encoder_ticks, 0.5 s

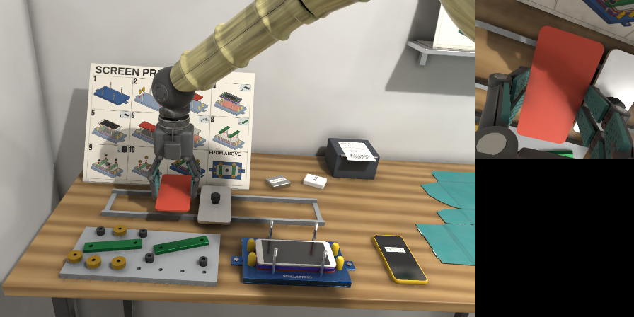R joints 119 1 24 73 -27 -52 56, 895 -36 59, -1 0 -100, -45 -89 1, 72. Torso joints 644. Base. Camera 172 249 533, 76 -47 -46, -49 -87 7
3401,2057,2319,2879,1736,1459,2686,72,644,0,0,2048

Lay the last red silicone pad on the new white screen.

3499,2162,2358,3092,1616,1503,2427,63,643,0,0,2048
